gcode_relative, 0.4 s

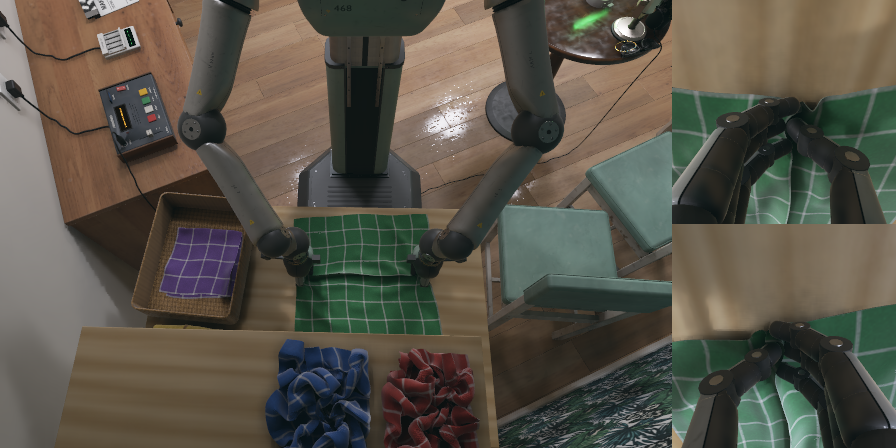R 510 -171 759, 0 0 -100, -100 2 0, 0, tips 0 -11 145, 23 -3 145, 0 6 147, -23 -3 145. L 506 161 759, -2 1 -100, 100 -3 -2, 0, tips 0 12 145, 23 4 144, 0 -6 147, -23 3 145. Base. Camera 873 -38 2008, -38 -3 -93, -2 100 -3

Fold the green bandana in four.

T1 G91 G1 X0.0 Y0.0 Z10.5 A0.0 B0.0 C0.0 S0.2
T2 G91 G1 X0.4 Y-0.3 Z12.4 A0.0 B-0.2 C0.0 S0.0
